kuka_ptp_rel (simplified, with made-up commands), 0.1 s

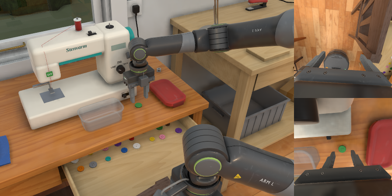R joints 8 63 65 62 -86 69, 405 -664 805, 0 0 -100, -100 -2 0, 49. L joints 63 -22 55 -4 -115 30, 594 -81 941, 0 0 -100, 0 -100 0, 110. Torso joints 698. Camera 843 166 1511, -39 -69 -60, -87 49 0

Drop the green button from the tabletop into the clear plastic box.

R: PTP_REL {A1 -0.06, A2 -0.02, A3 -0.15, A4 0.00, A5 0.15, A6 -0.14}
L: PTP_REL {A1 -0.17, A2 -0.06, A3 0.09, A4 -0.12, A5 0.06, A6 -0.05}
SET_torso({t1 -1.4})
